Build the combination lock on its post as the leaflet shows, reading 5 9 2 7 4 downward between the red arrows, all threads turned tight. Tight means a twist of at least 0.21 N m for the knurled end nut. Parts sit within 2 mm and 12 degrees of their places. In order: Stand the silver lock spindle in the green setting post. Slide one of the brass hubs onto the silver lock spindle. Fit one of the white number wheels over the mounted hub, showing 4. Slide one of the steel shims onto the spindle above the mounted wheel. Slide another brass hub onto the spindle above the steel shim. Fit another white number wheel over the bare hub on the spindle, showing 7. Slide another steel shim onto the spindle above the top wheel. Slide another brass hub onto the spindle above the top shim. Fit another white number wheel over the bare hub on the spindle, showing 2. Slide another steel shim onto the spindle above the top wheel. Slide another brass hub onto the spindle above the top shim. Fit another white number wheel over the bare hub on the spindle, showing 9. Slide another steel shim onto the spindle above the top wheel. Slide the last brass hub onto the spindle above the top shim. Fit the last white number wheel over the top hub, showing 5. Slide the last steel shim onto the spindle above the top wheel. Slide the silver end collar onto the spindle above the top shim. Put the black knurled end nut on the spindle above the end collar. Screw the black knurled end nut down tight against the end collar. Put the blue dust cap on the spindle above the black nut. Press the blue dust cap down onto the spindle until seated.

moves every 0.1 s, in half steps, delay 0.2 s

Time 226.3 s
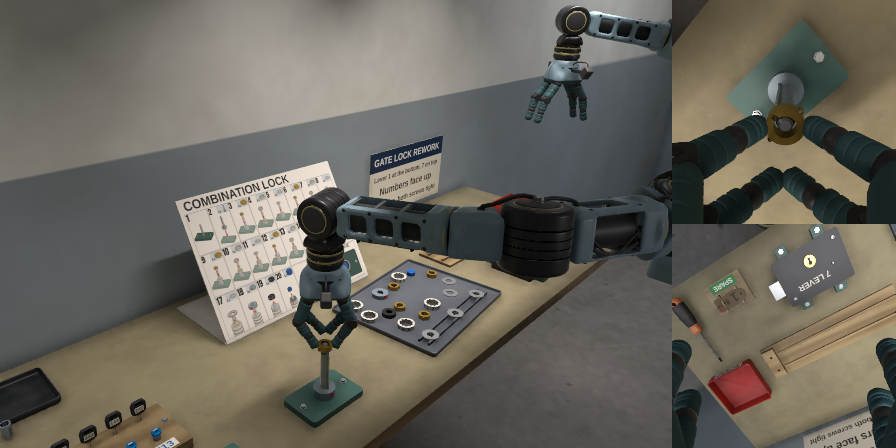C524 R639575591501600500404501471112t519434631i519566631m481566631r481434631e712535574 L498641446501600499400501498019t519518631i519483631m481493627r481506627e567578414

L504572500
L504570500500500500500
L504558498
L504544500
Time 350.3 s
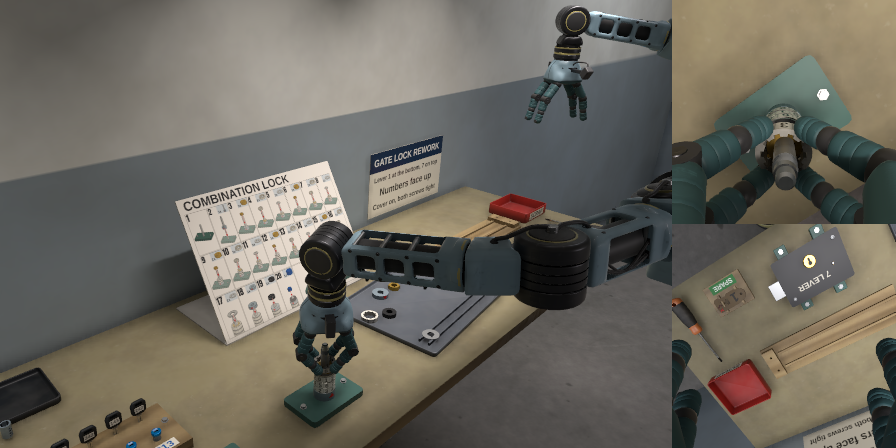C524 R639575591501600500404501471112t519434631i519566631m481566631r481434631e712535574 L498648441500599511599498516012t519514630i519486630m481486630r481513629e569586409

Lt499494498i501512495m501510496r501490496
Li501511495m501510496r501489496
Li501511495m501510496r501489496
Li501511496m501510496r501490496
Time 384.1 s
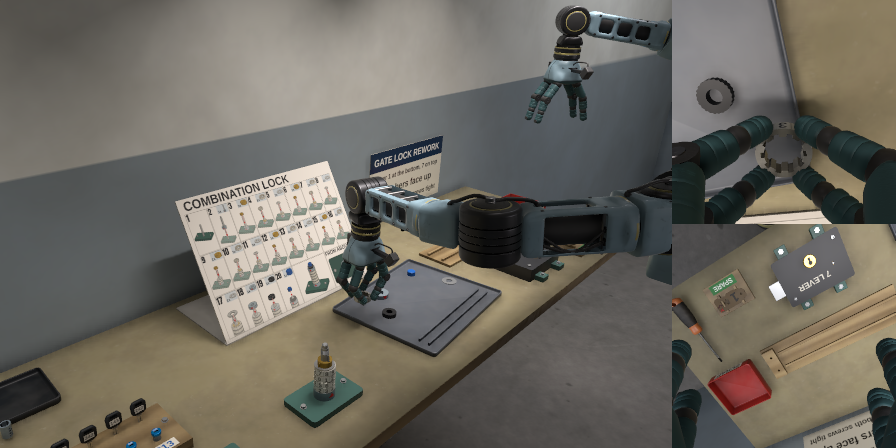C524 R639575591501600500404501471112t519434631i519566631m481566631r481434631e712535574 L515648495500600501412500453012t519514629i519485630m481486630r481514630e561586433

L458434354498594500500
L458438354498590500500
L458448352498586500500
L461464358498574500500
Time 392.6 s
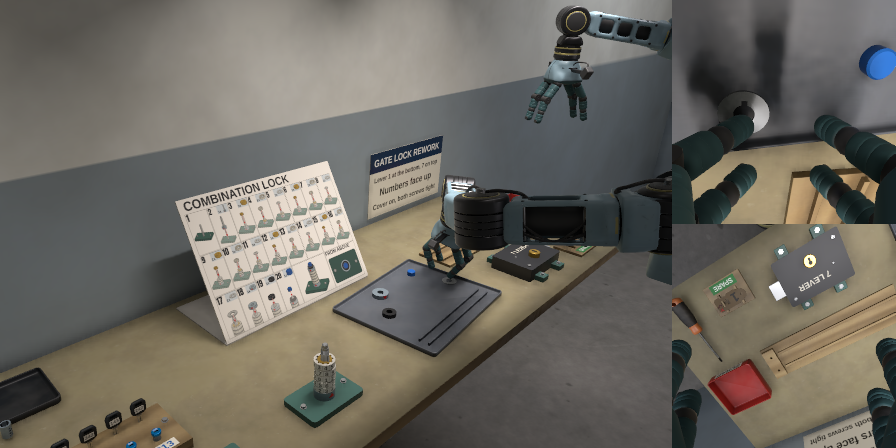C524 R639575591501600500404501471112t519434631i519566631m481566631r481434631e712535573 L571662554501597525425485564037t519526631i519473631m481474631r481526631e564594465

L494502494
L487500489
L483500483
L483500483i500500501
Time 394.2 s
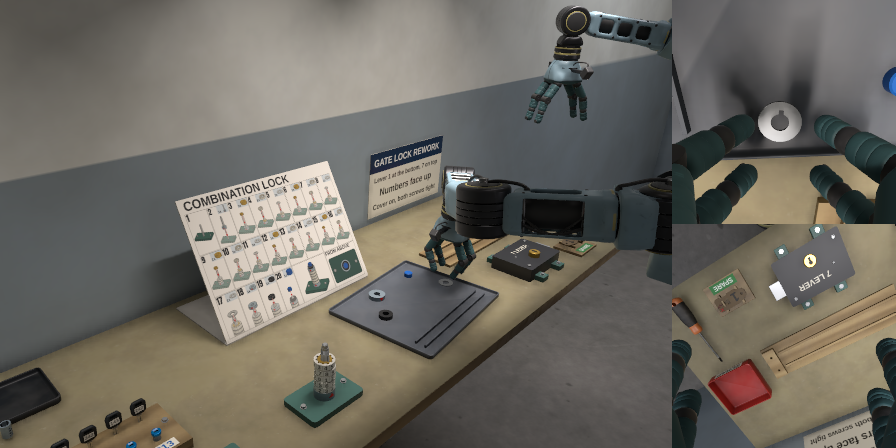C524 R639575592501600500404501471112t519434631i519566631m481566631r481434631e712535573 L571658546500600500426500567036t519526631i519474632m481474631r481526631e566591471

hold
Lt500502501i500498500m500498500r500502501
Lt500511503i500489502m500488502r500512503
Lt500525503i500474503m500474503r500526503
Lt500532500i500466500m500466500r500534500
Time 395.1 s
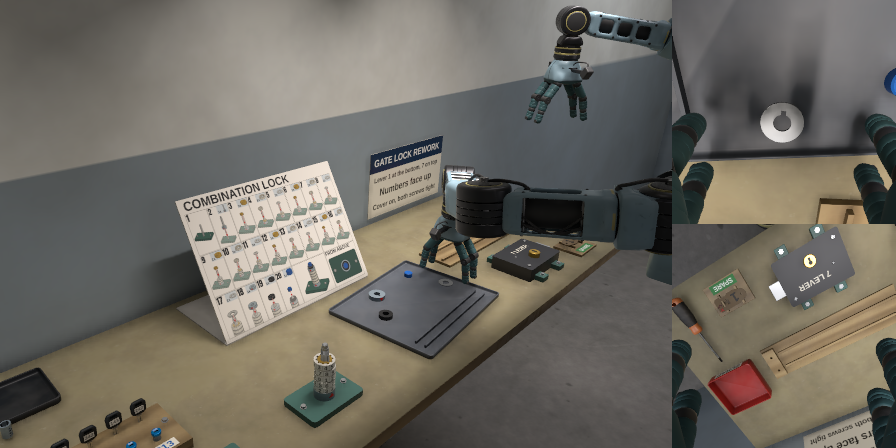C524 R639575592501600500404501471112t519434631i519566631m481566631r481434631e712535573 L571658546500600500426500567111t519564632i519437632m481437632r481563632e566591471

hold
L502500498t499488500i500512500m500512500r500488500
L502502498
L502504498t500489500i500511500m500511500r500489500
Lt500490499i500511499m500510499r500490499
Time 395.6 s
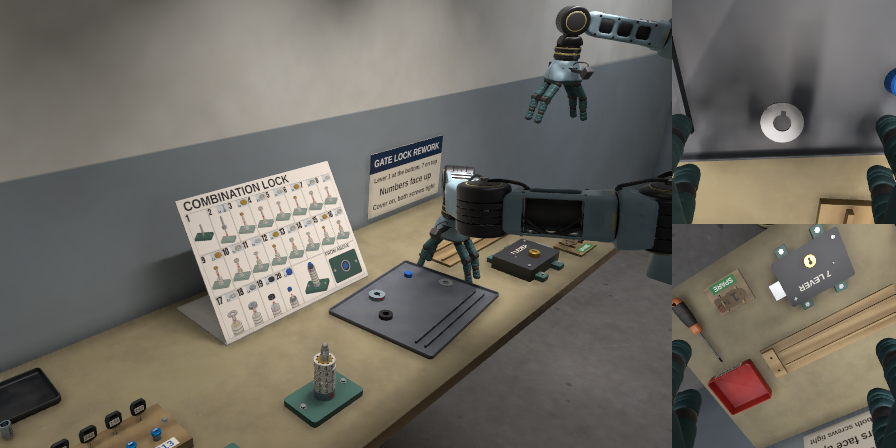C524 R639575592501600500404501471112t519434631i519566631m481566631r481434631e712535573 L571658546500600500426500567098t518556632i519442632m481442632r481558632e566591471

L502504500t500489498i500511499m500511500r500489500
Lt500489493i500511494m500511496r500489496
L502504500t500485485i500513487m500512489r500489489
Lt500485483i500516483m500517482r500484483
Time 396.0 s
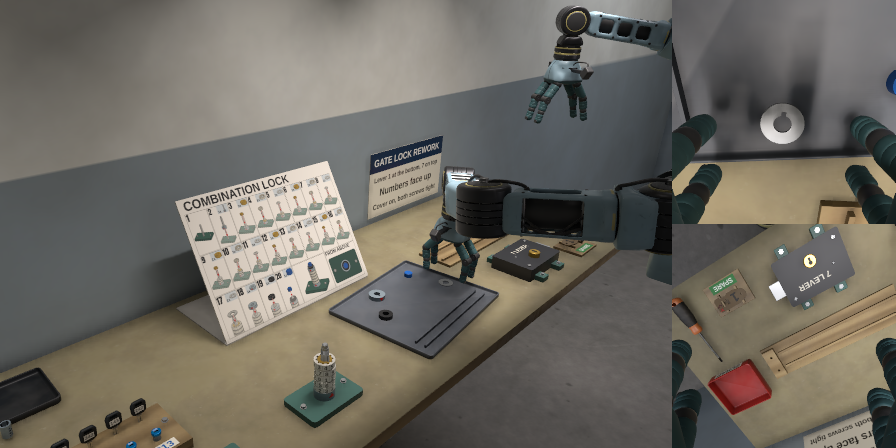C524 R639575592501600500404501471112t519434631i519566631m481566631r481434631e712535573 L572659546500600500426500567075t518545630i519453631m481453631r481547631e566591471

L502502498t500488487i500514485m500514484r500486484
L502502498500502500500i500510489m500511488r500489488
L502502498t500497497i500504496m500504495r500496495
L502502498t500498498i500502497m500502497r500497497
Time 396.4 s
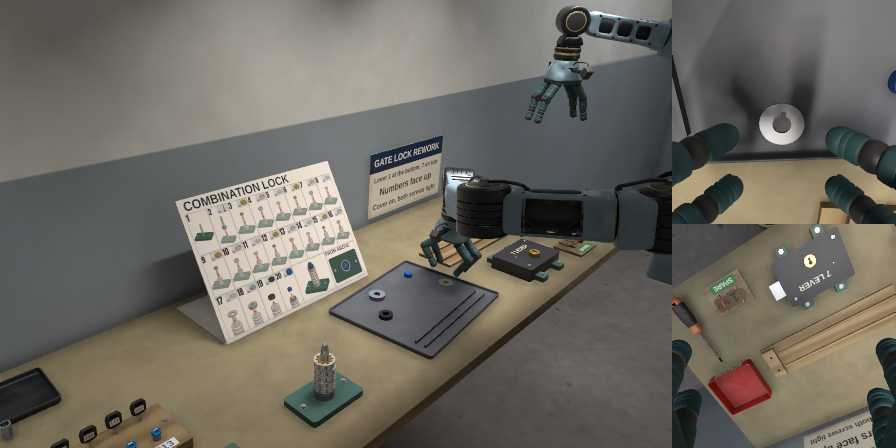C524 R639575592501600500404501471112t519434631i519566631m481566631r481434631e712535573 L572660547500600500426500567039t519527612i519472613m481472613r481529614e566591471

L502502498t500500499i500501500m500500499r500499500
L502502498t500498499i500504498m500504498r500496498
L502502500t500500499i500501499m500501499r500499498
L502502500t500498499i500502499m500503499r500498499
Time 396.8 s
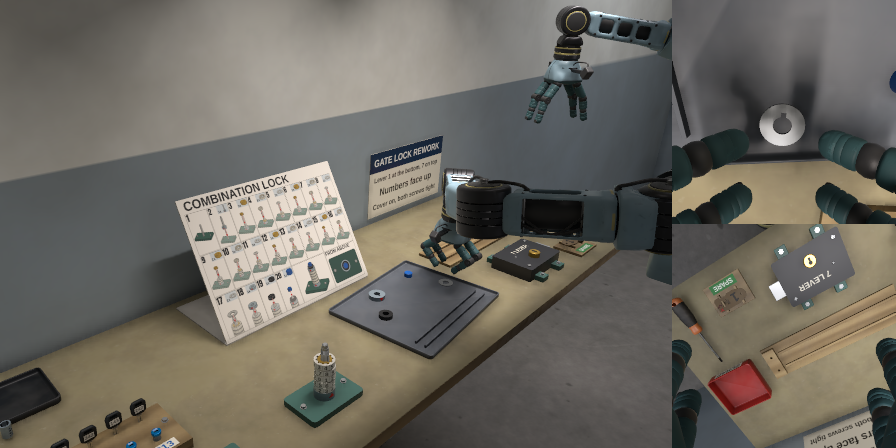C524 R639575592501600500404501471112t519434631i519566631m481566631r481434631e712535573 L572660546500600500426500568035t519526610i519474611m481474611r481526612e566592471

L502502500t500501500i500499500m500499500r500501499
L502502498
L502502498m500499500
L502502498
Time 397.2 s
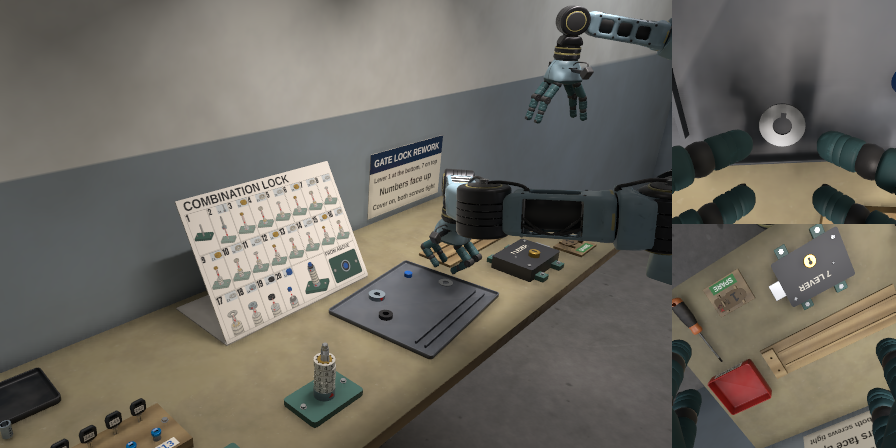C524 R639575592501600500404501471112t519434631i519566631m481566631r481434631e712535573 L572661547500600500426500568033t518525609i519476610m481475610r481525610e566592471

L502502498
hold
hold
hold
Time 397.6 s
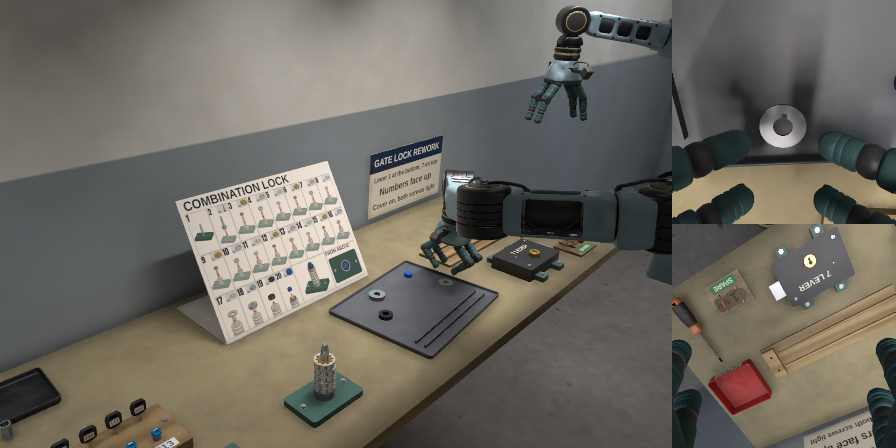C524 R639575592501600500404501471112t519434631i519566631m481566631r481434631e712535573 L572661547500600500426500568034t519525610i519475610m481475610r481525610e566592471

L497522492
L493542488
L491552489
L493548490
L498532494
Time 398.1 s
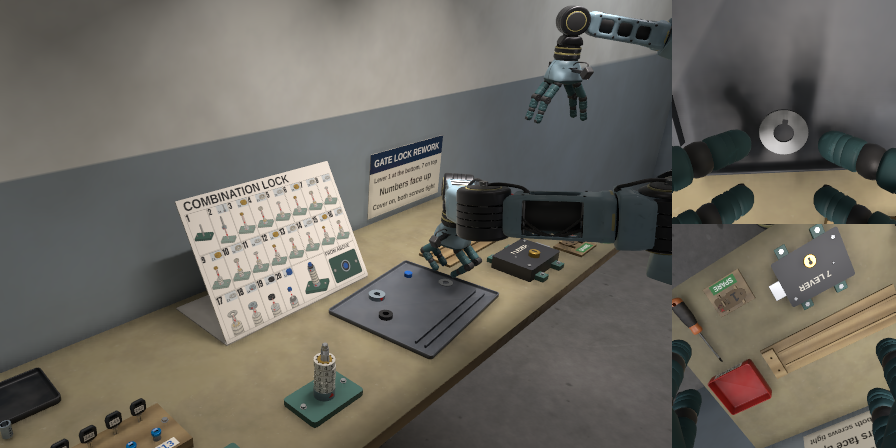C524 R639575592501600500404501471112t519434631i519566631m481566631r481434631e712535573 L571665546500600500426500568034t519525610i519475610m481475610r481525610e566594471

hold
Lr500501501
L502504500500502500500
Li500499500r500501501
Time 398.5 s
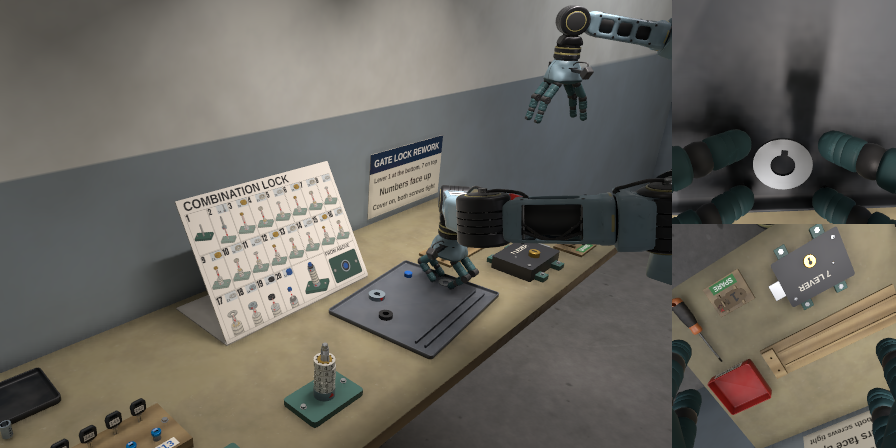C524 R639575591501600500404501471112t519434631i519566631m481566631r481434631e712535573 L571670545500600500426500567034t519525610i519475610m481475610r481525609e567596471

hold
hold
Lt500495500i500505500m500504500r500495501
L502504498500500500500r500495500
Lm500505500
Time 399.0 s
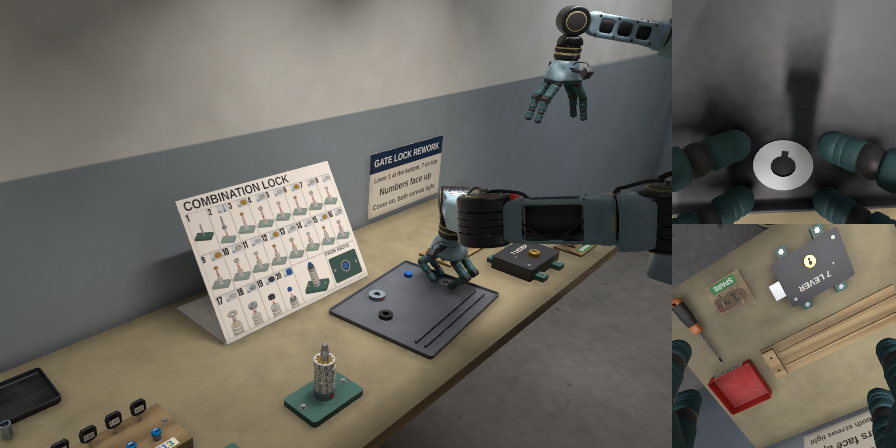C524 R639575591501600500404501471112t519434631i519566631m481566631r481434631e712535573 L571670545500600500427500568033t518524609i519475609m481475609r481524609e567596471

Lt500495500i500505500m500505500r500495500
Lt500495500i500505500m500505500r500495500
Lt500495500i500505500m500505500r500495500
Lt500495500i500505500m500505500r500495500
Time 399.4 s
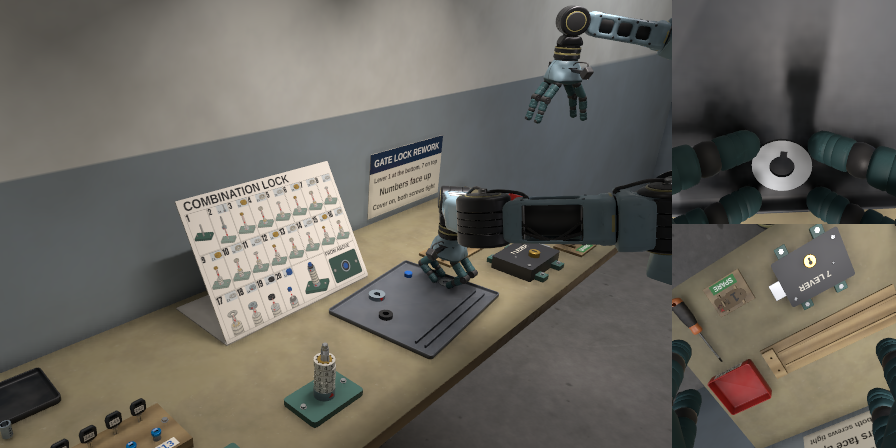C524 R639575591501600500404501471112t519434631i519566631m481566631r481434631e712535573 L570670545500600500426500568020t519518609i519481609m481481609r481520609e567596471

Lt500495500i500505500m500505500r500495500
Lt500495500i500505500m500505500r500495500
Li500504500m500505500r500495500
Lt500500501i500499500m500499500r500495500
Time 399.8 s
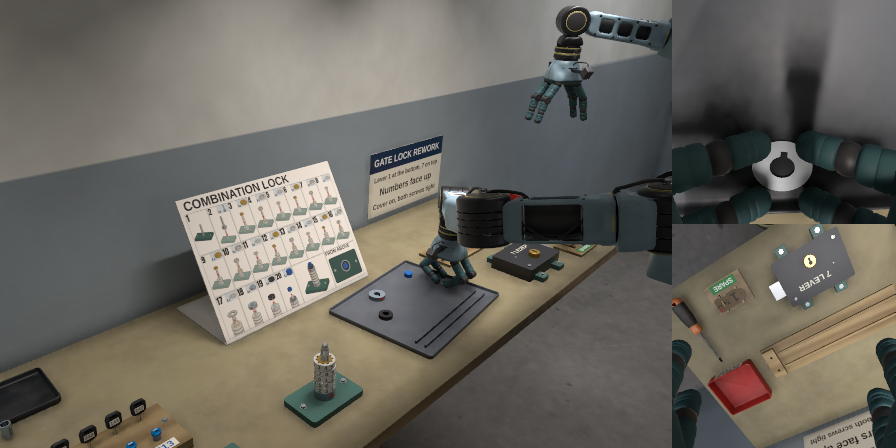C524 R639575591501600500404501471112t519434631i519566631m481566631r481434631e712535573 L570670545500600500426500568010t519512609i519487609m481486609r481515609e567596471

Lt500498499i500502499m500502499r500499499
Lt500497498i500504497m500505497r500497497
Lt500496497i500507495m500507495r500495496
L502498498
L502478498i500507496m500507496
L497454490500496500500
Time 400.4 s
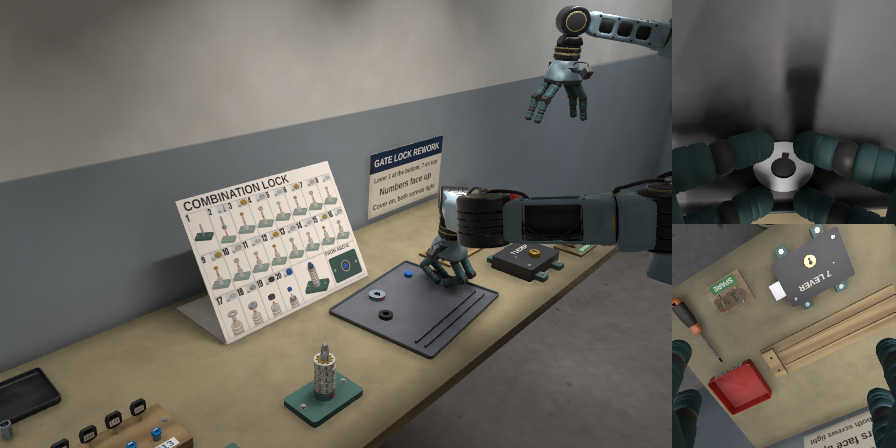C524 R639575591501600500404501471112t519434631i519566631m481566631r481434631e712535573 L571670545500600500427500568009t519512609i519487609m481486609r481513609e567596471

L478434467500486500500
L456428437500472500500
L432438406500458500500
L414450383500448500500e473470386
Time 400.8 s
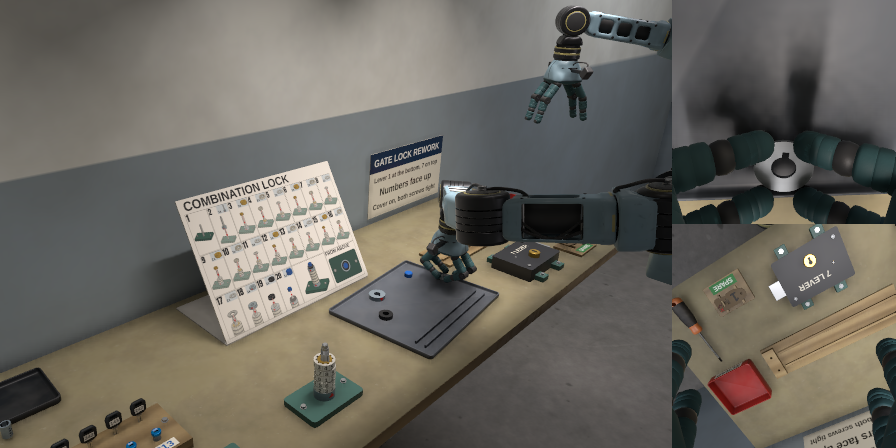C524 R639575592501600500404501471112t519434631i519566631m481566631r481434631e712535573 L569664543500600500424500565009t519512609i519487609m481486609r481513609e564592466

Re496502504 L405458372500442500500e480472379
L401464366498438498500
L403466364498438498500
L401464364498438500500
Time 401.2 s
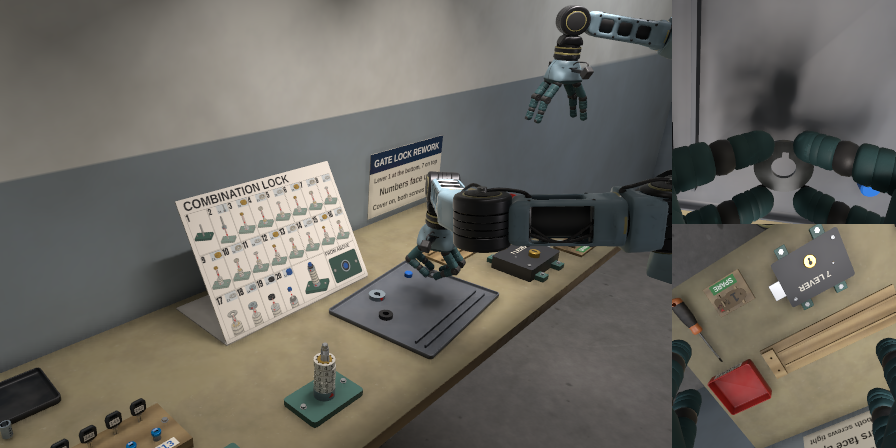C524 R639575591501600500404501470112t519434631i519566631m481566631r481434631e712535574 L554655522500600501407500538009t519512609i519487609m481486609r481513609e560588446

L401464362498438500500
L401464362498438500500
L403466362498436500500
L403466364500438500500
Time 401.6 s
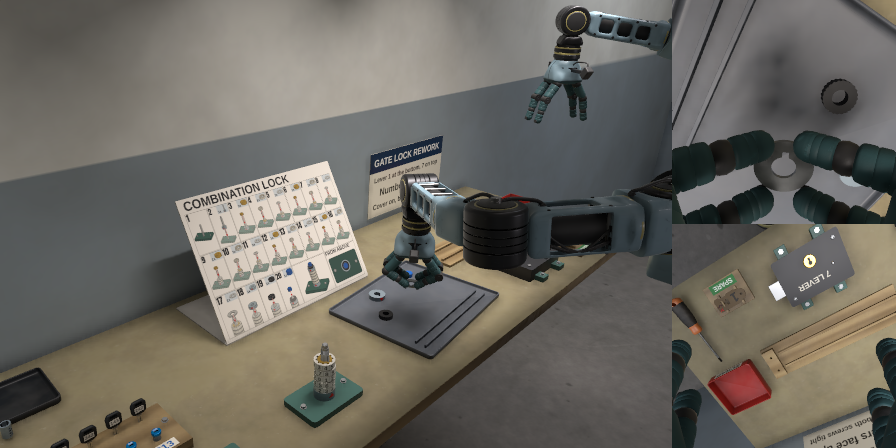C524 R639575591501600500404501471112t519434631i519566631m481566631r481434631e712535574 L538649501500600501400500505009t519512609i519487609m481486609r481513609e562586428

L403466364498438500500
L403464366498438500500
L403464366498438502500
L403466366498438502500
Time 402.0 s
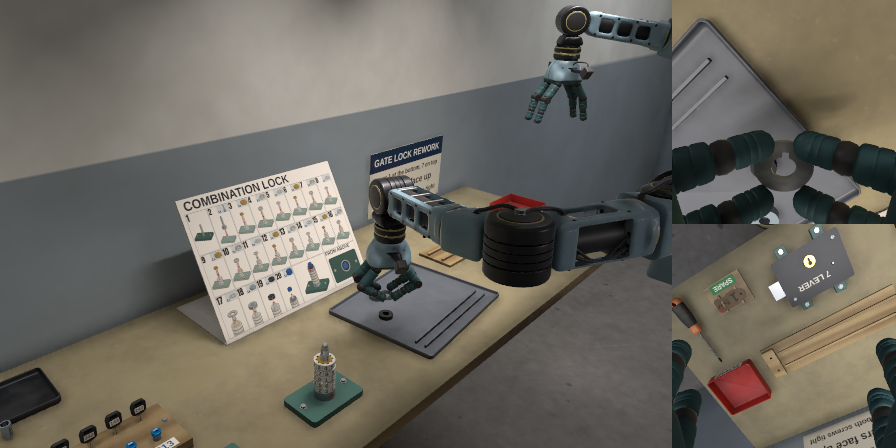C524 R639575591501600500404501471112t519434631i519566631m481566631r481434631e712535574 L522644480501600501404501471009t519512609i519487609m481486609r481513609e565584417

L403472366498438502500
L405478368498438500500
L416488381498442500500
L429496398498450502500
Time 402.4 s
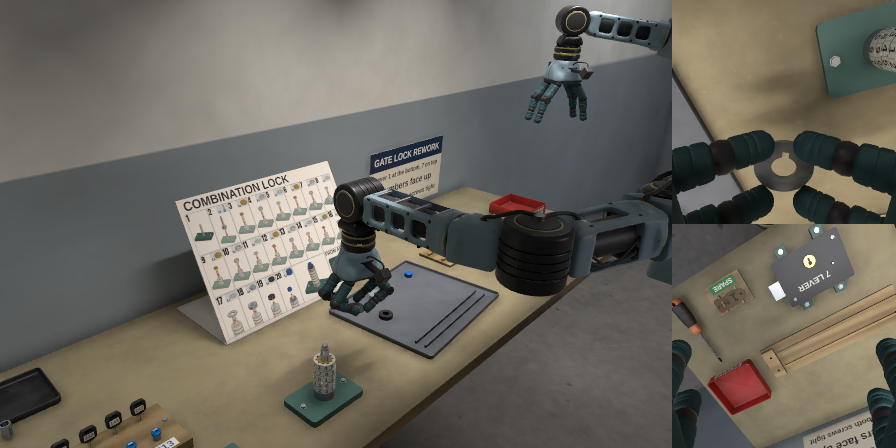C524 R639575591501600500404501471112t519434631i519566631m481566631r481434631e712535574 L506640459501600501420501440009t519512609i519487609m481486609r481513609e567584413

L449500425498462502500
L465500450498474502500
L482500471
hold
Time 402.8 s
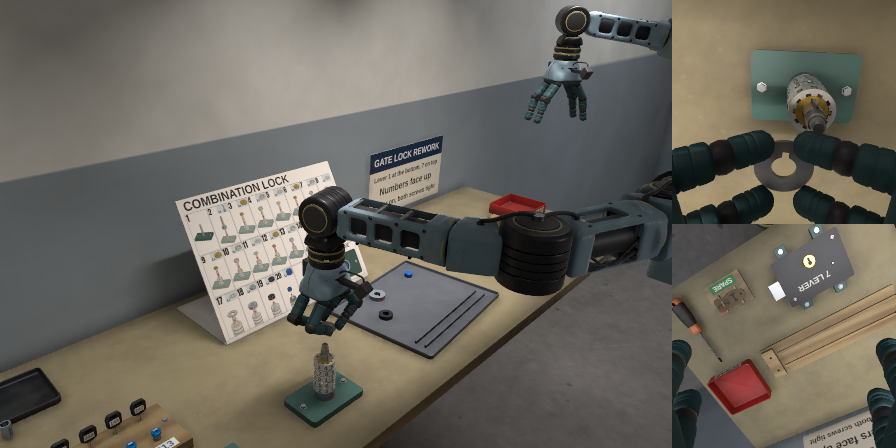C524 R639575591501600500404501471112t519434631i519566631m481566631r481434631e712535574 L496639445501600501436501423009t519512609i519487609m481486609r481513609e566584415

hold
L502498500500498502500
hold
hold
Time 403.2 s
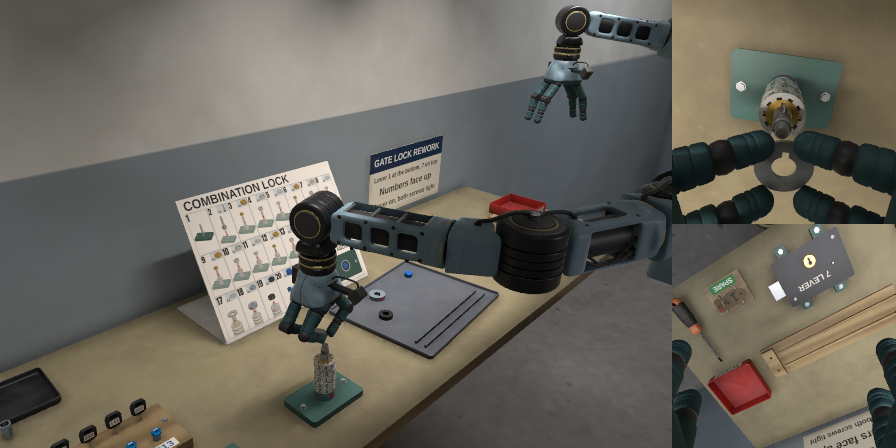C524 R639575591501600500404501471112t519434631i519566631m481566631r481434631e712535574 L495640443500600500438500421009t519512609i519487609m481486609r481513609e566584415

L502498500
L504498498
L515504491
L527510486
L527514486500498498500
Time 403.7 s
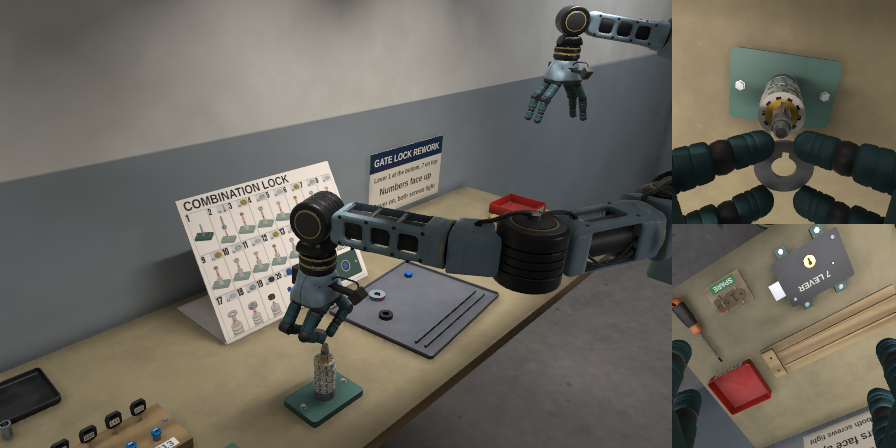C524 R639575591501600500404501471112t519434631i519566631m481566631r481434631e712535574 L495640443500600500439500421009t519512609i519487609m481486609r481513609e567584414

L517514491
L510516495
L504520500
L504526500
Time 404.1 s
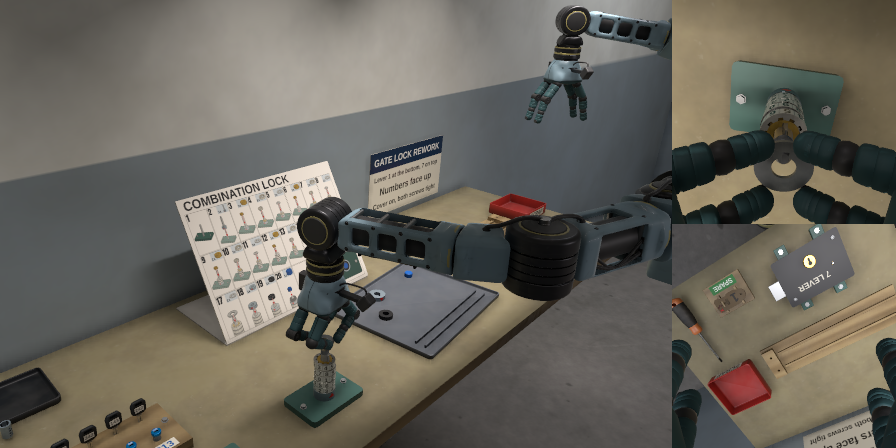C524 R639575591501600500404501471112t519434631i519566631m481566631r481434631e712535574 L498642441500600500439500420009t519512609i519487609m481486609r481513609e568584411

L504530500
L504530498
L502526500
L502518500
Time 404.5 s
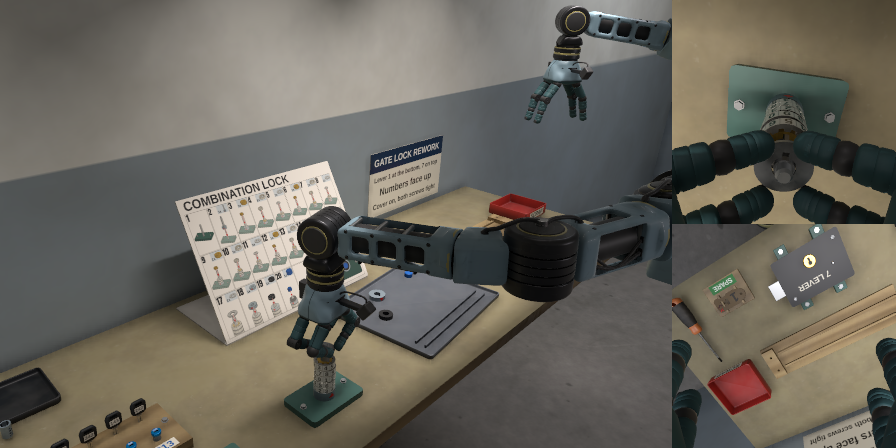C524 R639575591501600500404501471112t519434631i519566631m481566631r481434631e712535574 L498646441501600500439501420009t518512609i519487609m481486609r481513609e568585411

hold
hold
hold
hold
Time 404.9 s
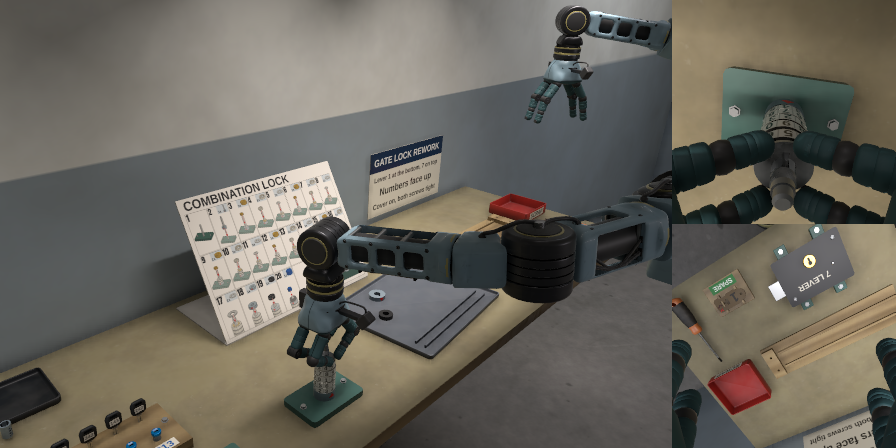C524 R639575591501600500404501471112t519434631i519566631m481566631r481434631e712535574 L498650441501600500439501420009t519512609i519487609m481486609r481513609e568585411

hold
hold
L504496502
hold
L504496502
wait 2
Lt500498499i500503498m500504498r500498499
Lt500499500i500499500m500499500r500499500
Lt500502500i500498500m500497500r500502500
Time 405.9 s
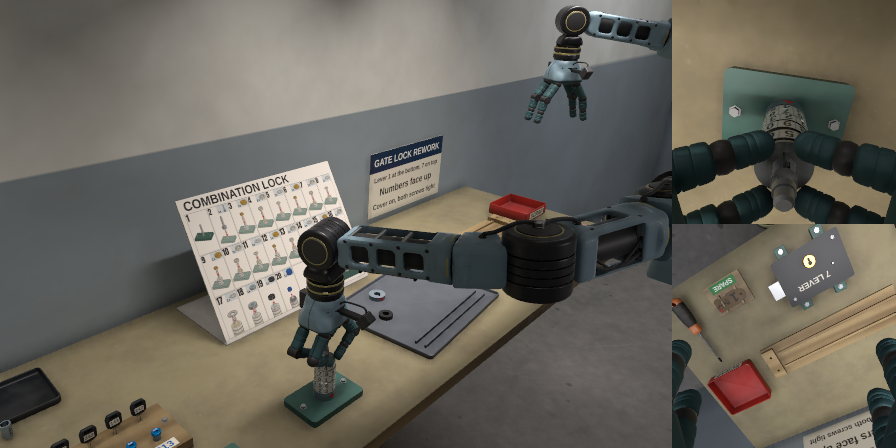C524 R639575591501600500404501471112t519434631i519566631m481566631r481434631e712535574 L498649441501600500439501420009t519513609i519487609m481487609r481514609e568585411

Lt500504500i500495500m500495500r500504500
Lt500509500i500492500m500493500r500508500
Lt500507500r500506500
hold
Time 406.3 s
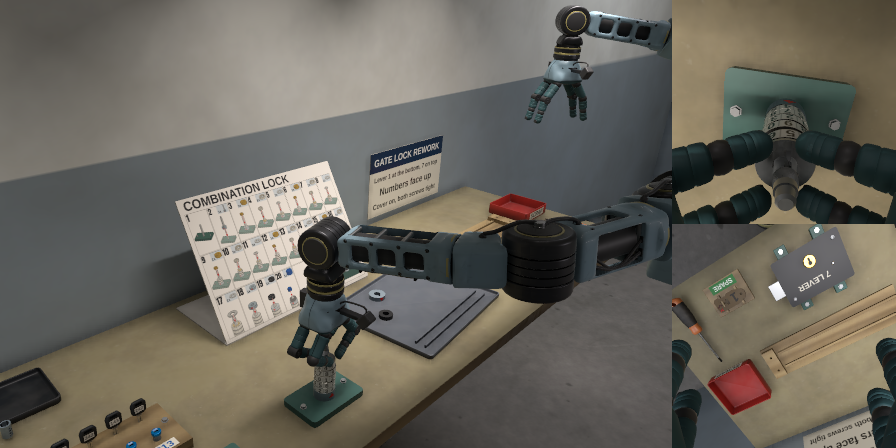C524 R639575591501600500404501471112t519434631i519566631m481566631r481434631e712535574 L498649441501600500439501420015t519516609i519485609m481483609r481516609e568585411

hold
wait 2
Lt500501502i500498502m500498502r500502502
Lt500511513i500489513m500489513r500511513
Lt500525520i500472521m500472521r500528521
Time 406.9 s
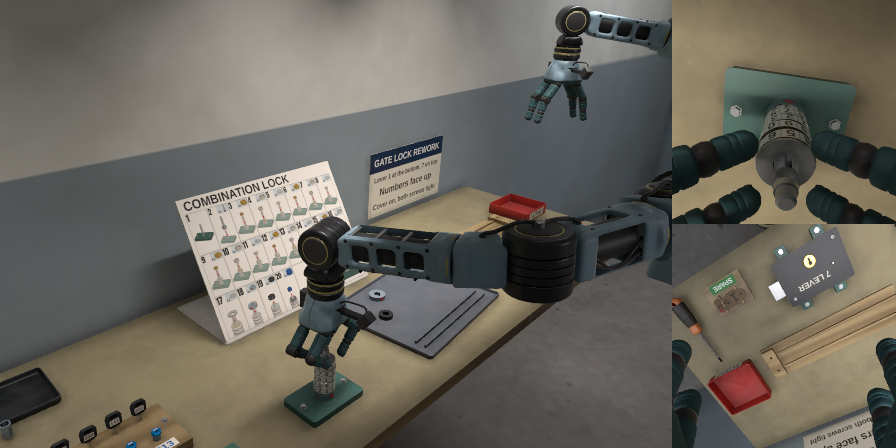C524 R639575591501600500404501471112t519434631i519566631m481566631r481434631e712535574 L498649441501600500439501420028t519522611i519478610m481478610r481522611e568585411

Lt500538518i500462519m500462519r500538519
Lt500532509i500467510m500467510r500533510
Li500479502m500479502r500521502
Lt500507499
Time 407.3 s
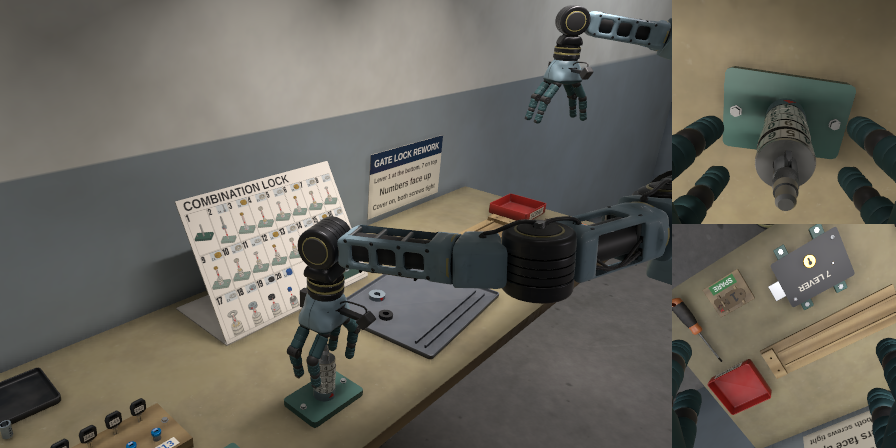C524 R639575591501600500404501471112t519434631i519566631m481566631r481434631e712535574 L498649441501600500439501420099t519559632i519444632m481444632r481556632e568585411

hold
hold
L504468502t500488500i500512500m500512500r500488500
L504436506500504500500
L509404519500516500500t500489500i500512500m500511500r500489500
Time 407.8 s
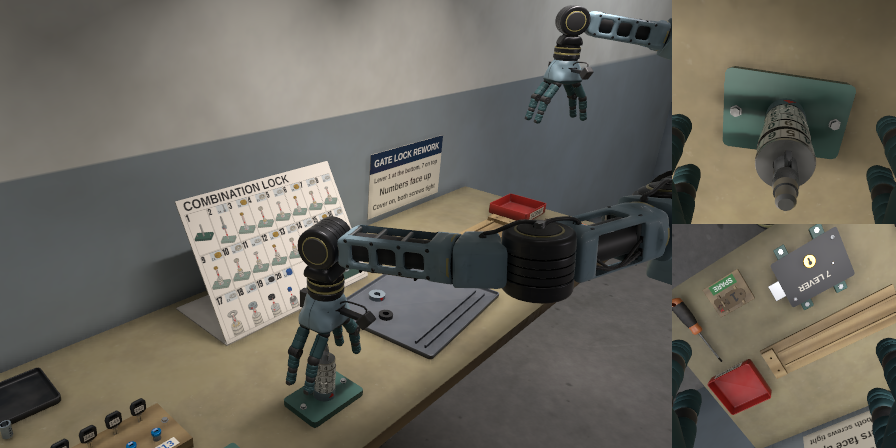C524 R639575591501600500404501471112t519434631i519566631m481566631r481434631e712535574 L498649441501600500439501420112t519565631i519434631m481434631r481565631e568585411

L519394543500530500500t500489500i500511500m500511500r500490500
L533418582500556500500t500489500i500511500m500511500r500489500
L544456619500580500500t500489500i500511500m500511500r500489500
L554498645500590500500t500489500i500511500m500511500r500490500
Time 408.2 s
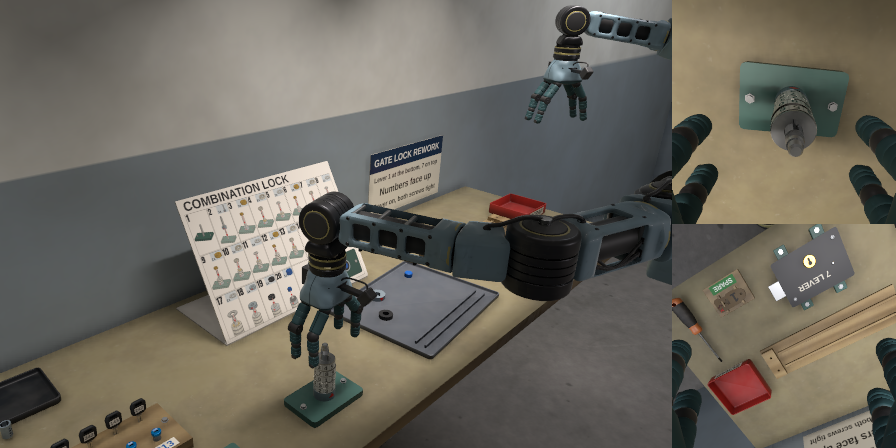C524 R639575591501600500404501471112t519434631i519566631m481566631r481434631e712535574 L500634447501600501429501430079t519547632i519452631m481452631r481549632e568583411

L556526655500590500500t500489500i500511500m500511500r500490500
L558542655500586500500t500489500i500511500m500511500r500489500
L558548651502582500500t500489500i500512500m500512500r500489500
L558552649502578500500t500495500i500506500m500506500r500489500e475512580
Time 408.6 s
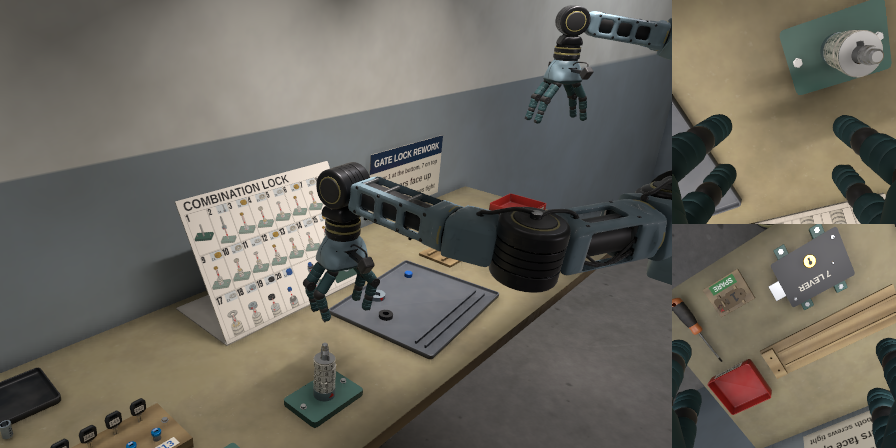C524 R639575591501600500404501471112t519434631i519566631m481566631r481434631e712535574 L507635468500600500406500466056t519535632i519463631m481463632r481539632e564584419

L556552647502576500500t500496499i500506499m500505499r500494499
L555550645502574500500i500502499r500498499
L553550641502572500500t500494498i500508498m500508498r500494498
L553548637502570502500t500499500i500502500m500503500r500498500
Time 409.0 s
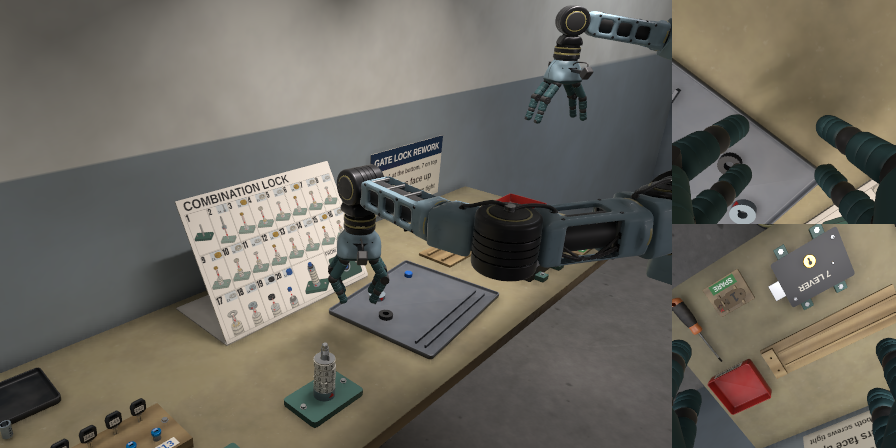C524 R639575591501600501404501471112t519434631i519566631m481566631r481434631e712535574 L516644494501600499401501514038t519526631i519472631m481471631r481528631e561586432

L551548631502568502500t500498500i500504500m500504500r500495500
L544544617502558502500t500502501i500499501m500499501r500501501
L539538600502548500500
L529532576502536500500
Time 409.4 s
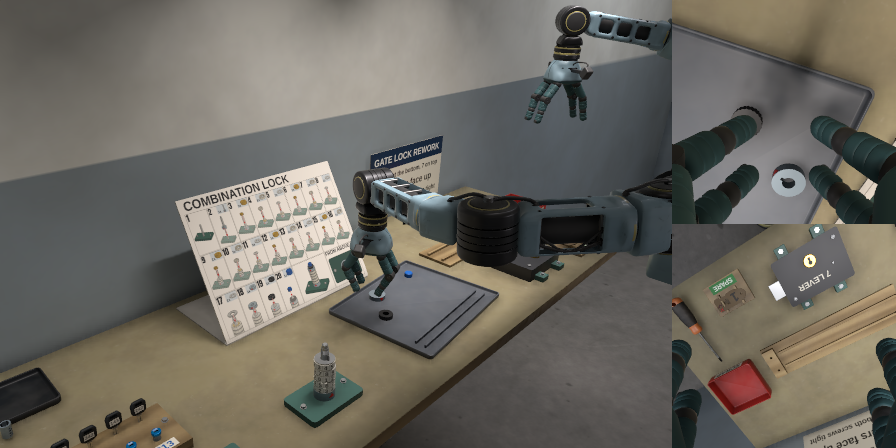C524 R639575591501600501404501471112t519434631i519566631m481566631r481434631e712535574 L523651513501600500411501546032t519524631i519476631m481476631r481524631e560590448

L524526557500526500500r500501500
L517518539500516502500
L512512525502510502500
L507506514502506502500
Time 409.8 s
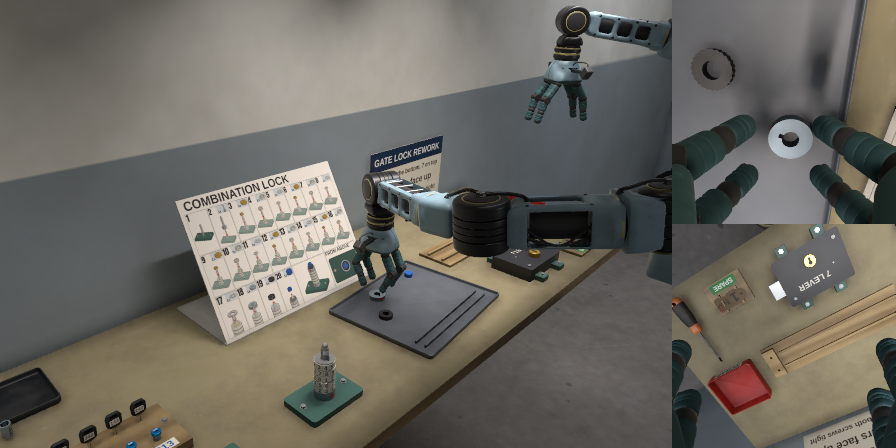C524 R639575591501600500404501471112t519434631i519566631m481566631r481434631e712535574 L528657526501600499422501563034t519525631i519475631m481475631r481526631e562592459

hold
hold
L502500500
hold
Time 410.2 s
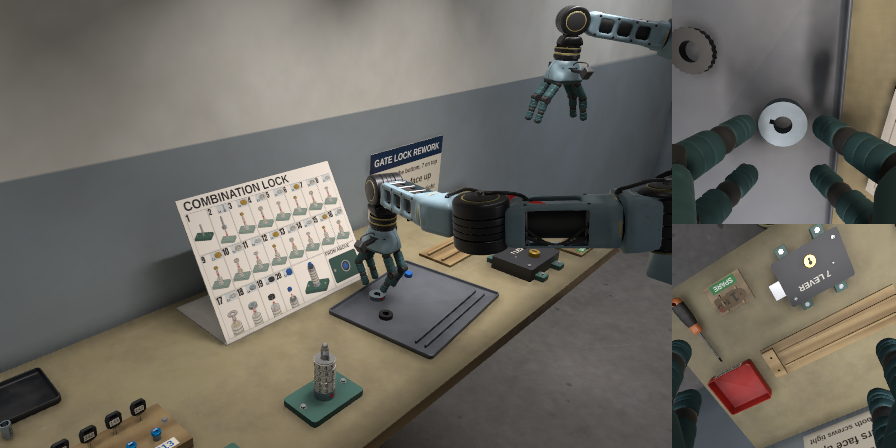C524 R639575591501600500404501471112t519434631i519566631m481566631r481434631e712535574 L528658528500600500425500566034t519525631i519475631m481475631r481526631e562593460

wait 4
L502498496
hold
hold
hold
L499516492
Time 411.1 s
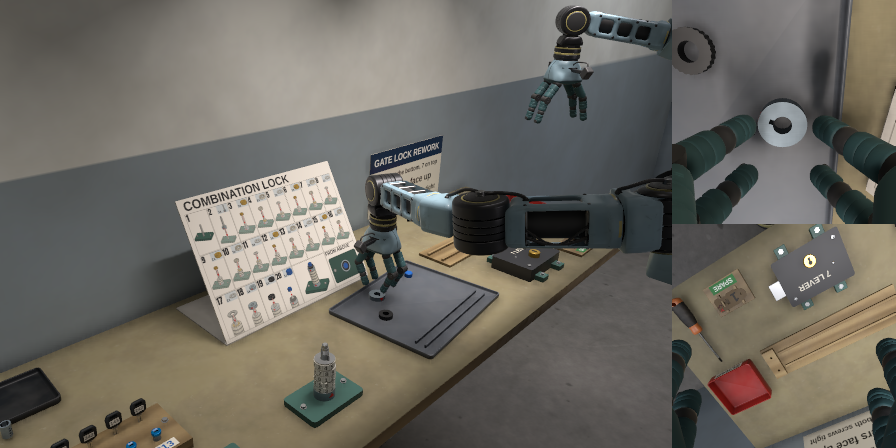C524 R639575591501600500404501471112t519434631i519566631m481566631r481434631e712535574 L528658528500600500425500566034t519525631i519475631m481475631r481526631e562593460

L495530488
L495540488
L497538492
L500526496
hold
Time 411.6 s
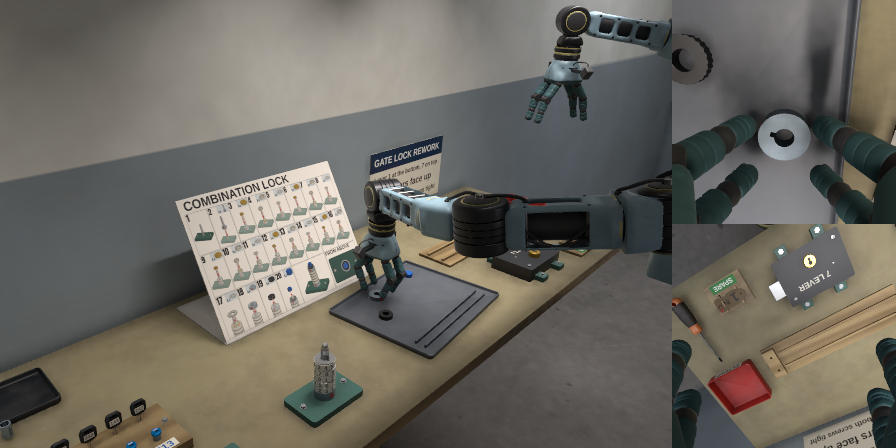C524 R639575591501600500404501471112t519434631i519566631m481566631r481434631e712535574 L528663527500600500425500566034t519525631i519475631m481475631r481526631e563595460

hold
hold
hold
Lt500494500i500506500m500506500r500494500
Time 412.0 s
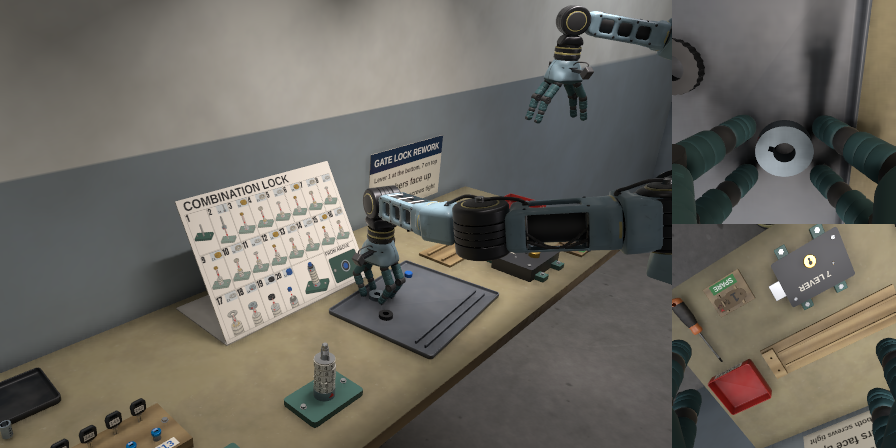C524 R639575591501600500404501471112t519434631i519566631m481566631r481434631e712535574 L528665527500600500425500566034t519525631i519475631m481475631r481526631e563595460

Lt500488500i500512500m500512500r500488500
Lt500488500r500488500
Lt500496498i500507498m500507498r500494498
Lt500496497i500510496m500513495r500491496
Lt500492495i500516492m500520491r500485492
